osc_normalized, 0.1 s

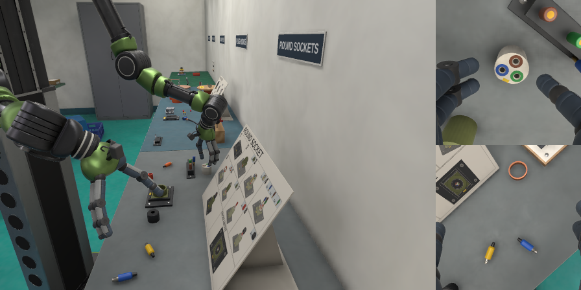R 490 -308 200, 55 -12 -83, -30 -95 -6, 126, tips 0 -75 146, 12 74 147, -12 74 147. L 487 245 65, 3 -2 -100, -77 64 -4, 57, tips 0 37 145, 12 -37 147, -12 -37 146. Base. Camera 777 -728 531, -23 90 -37, 97 24 0

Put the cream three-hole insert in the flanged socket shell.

[0.000, 0.000, 0.000, 0.000, 0.000, 0.000, -1.00, 0.000, 0.000, 0.000, 0.000, 0.000, 0.000, 0.000, 0.000, 0.000, -0.005, 0.005, -0.049, 0.000, 0.000, 0.000, 0.22, 0.000, -0.020, 0.000, 0.000, 0.018, 0.000, 0.000, 0.018, 0.000, 0.000, 0.000, 0.000]
